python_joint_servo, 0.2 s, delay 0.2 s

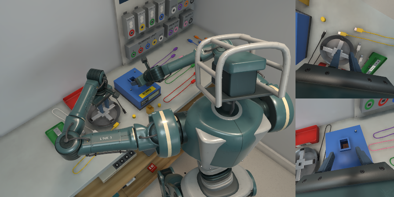R joints 109 -15 -116 78 -114 47 83, 508 217 112, 61 35 -71, 50 -87 0, 67. L joints 124 90 -114 118 -85 99 -112, 342 417 133, 0 0 -100, -63 77 0, 27. Torso joints 364. Base. Camera -384 357 1003, 64 -14 -76, -23 -97 -2
right.servo_j([1.902, -0.270, -2.022, 1.363, -1.983, 0.828, 1.451])
right.gripper.move(0.067)
left.servo_j([2.164, 1.562, -1.988, 2.052, -1.488, 1.726, -1.962])
left.gripper.move(0.027)
torso.move(0.364)
base.move(0.000, 0.000, 0.000)

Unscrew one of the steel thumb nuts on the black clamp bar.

right.servo_j([1.899, -0.270, -2.025, 1.356, -1.983, 0.821, 1.445])
left.servo_j([2.163, 1.562, -1.989, 2.052, -1.489, 1.726, -1.959])
